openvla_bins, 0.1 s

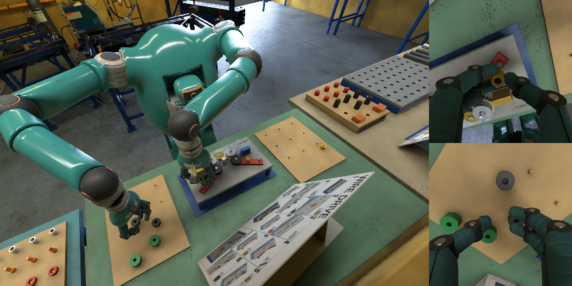R -228 243 596, 7 66 75, 28 -73 62, 22, tips 0 -20 145, 12 19 147, -12 19 147. L -44 115 616, 10 66 74, -99 9 6, 7, tips 0 12 145, 12 -11 146, -12 -13 146. Base. Camera 650, -7 -67 -74

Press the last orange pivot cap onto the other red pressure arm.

128 128 128 128 128 128 45 128 128 128 128 128 128 128 128 128 128 128 128 128 128 128 0 128 128 128 128 128 128 128 128 128 128 128 128
